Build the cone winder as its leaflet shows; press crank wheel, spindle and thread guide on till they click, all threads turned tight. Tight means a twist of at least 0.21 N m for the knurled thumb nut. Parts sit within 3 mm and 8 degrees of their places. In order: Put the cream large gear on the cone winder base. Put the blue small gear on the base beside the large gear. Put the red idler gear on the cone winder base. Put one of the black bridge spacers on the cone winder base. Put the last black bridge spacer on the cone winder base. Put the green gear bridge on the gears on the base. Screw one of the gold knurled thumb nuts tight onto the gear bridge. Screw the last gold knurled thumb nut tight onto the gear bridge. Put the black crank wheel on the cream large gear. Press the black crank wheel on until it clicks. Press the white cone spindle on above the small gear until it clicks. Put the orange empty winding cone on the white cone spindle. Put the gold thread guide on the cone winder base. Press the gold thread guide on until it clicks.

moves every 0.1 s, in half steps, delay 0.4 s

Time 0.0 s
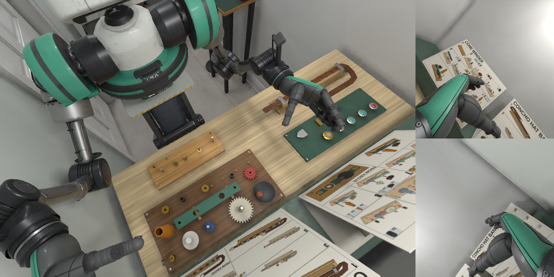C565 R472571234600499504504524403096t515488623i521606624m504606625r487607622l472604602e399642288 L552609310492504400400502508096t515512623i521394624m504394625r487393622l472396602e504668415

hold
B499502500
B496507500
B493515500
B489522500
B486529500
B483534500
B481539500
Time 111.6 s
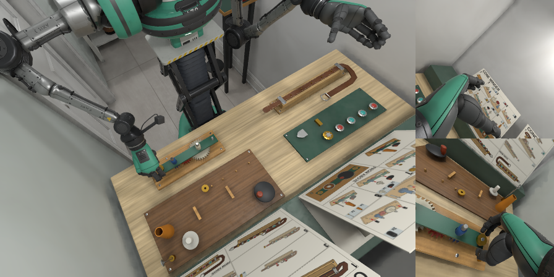C565 R439679304500600502540501409036t515521624i523572625m507572625r491540566l479539560e363581351 L584596360492504400400502509096t515512623i521394624m504394625r487393622l472396602e518658448

hold
R506500499e501504496
R508502499t500503500i500498500m500497500e503508494
R504504501t500505500i500496500m500495500e500508498
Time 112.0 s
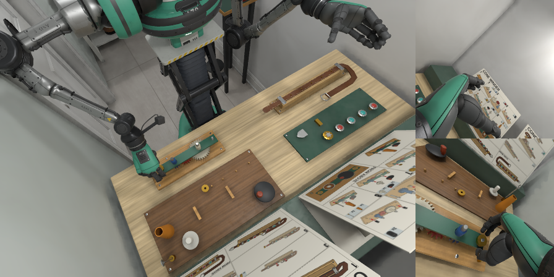C565 R439679304500600502540502409036t515521624i523572625m507572625r491540566l479539560e363582351 L584596360492504400400502509096t515512623i521394624m504394625r487393622l472396602e518658448

Ri501496500m500495500
Rt500504500i500496500m500495500
Rt500504500i500496500m500495500
Rt500499500i500496500m500495500
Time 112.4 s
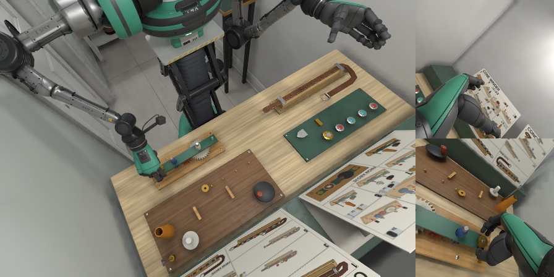C565 R440679304500600502540502408035t515522624i523572625m507571625r491540566l479539560e363583351 L584596360492504400400502509096t515512623i521394624m504394625r487393622l472396602e519658448

Ri500496500m500499500
Ri500496500m500500499
Ri500495500
Ri500495500
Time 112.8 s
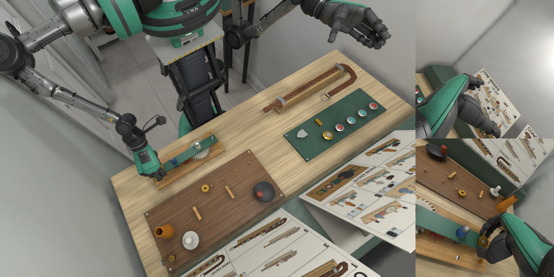C565 R440679304500600502540501408025t515526624i523567625m507565626r491540566l479539560e363583351 L584596360492504400400502509096t515512623i521394624m504394625r487393622l472396602e519658448

Rt500501500i500499500
Rt501510498i499496498m499495498r500500499l500500499
R500500500t502516496i499494497m499493497r500500497l501500497
Rt501516496i499493498m500493498
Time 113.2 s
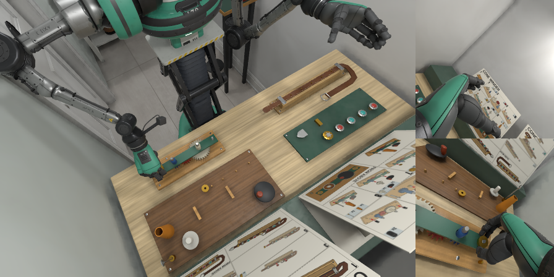C565 R440679303500600502540501408024t515525624i524562625m507565625r491540566l479539560e363583351 L584596360492504400400502509096t515512623i521394624m504394625r487393622l472396602e519658448

R500498500500502500500t502517495i499492497m500492497r500500497l501501497
R500498500500512500500t502520494i498491497m500490497r500500497l500500498
R500500500500522500500m499490496l500500498
R500500500500526500500t502521494i498490497m499489496r499500497l500500498
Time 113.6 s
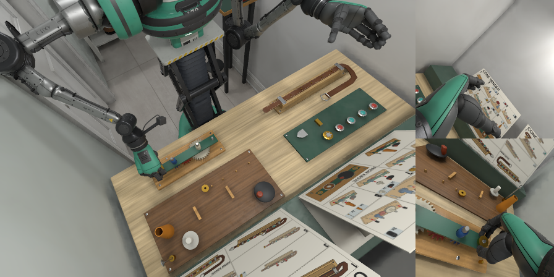C565 R440679304500600502540502408020t515528624i524560625m506564624r491540564l479539558e363583351 L584596360492504400400502509096t515512623i521394624m504394625r487393622l472396602e519658448

R502498500500528500500t504522493m499488495l500501498
R500498500500530500500t505525492i498488496m500486495r500501497l500501498
R500500500500528500500t507528490i497487495m500485494l500501498
R500500500500528502500t508529489m500484493r500501498l500501498e538478468
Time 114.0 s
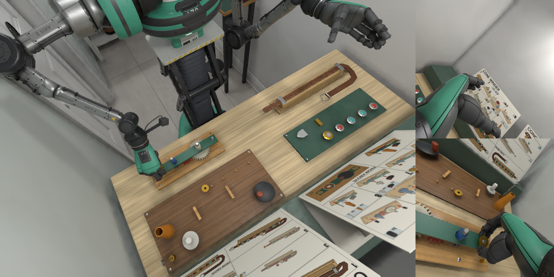C565 R440679304501600502530502405019t513528624i524560625m506564625r491540561l479539555e364583349 L584596360492504400400502509096t515512623i521394624m504394625r487393622l472396602e519658448

R500498500500530502500t510529489m499484493r500501499e543472467
R500498500500530500500l500501499e544470470
R498498500500528500500t511529489r499501499e544474473
R498498500500520500500
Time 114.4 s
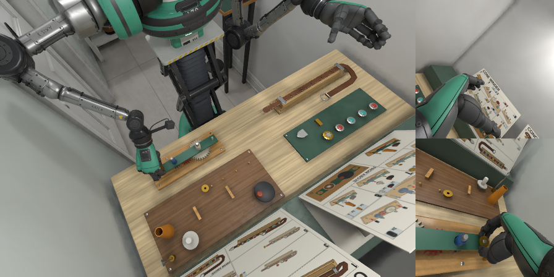C565 R440679304501600502510501401018t510529624i524558625m507564625r490541558l478541552e369580345 L584596360492504400400502509096t515512623i521394624m504394625r487393622l472396602e519658448

R498498500500514502500t512529489i497487495r500501499
R498498500500512500500
R500498500500510500500
R500498500500510500500t514530488m499483492r500501500e514490492
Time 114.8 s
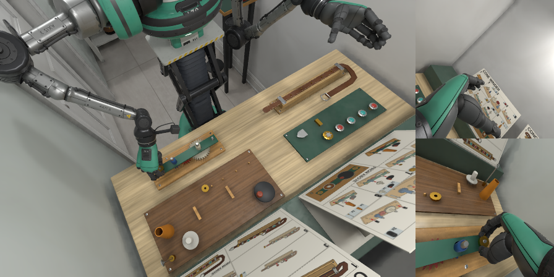C565 R440679304502600501490501400017t510529624i524558625m506564625r490542556l478542551e378574338 L584596360492504400400502509096t515512623i521394624m504394625r487393622l472396602e519658448

R498498500500510500500e520490491
R500498500500510500500e520492491
R500498500500512500500e520494491
R500498500500512500500
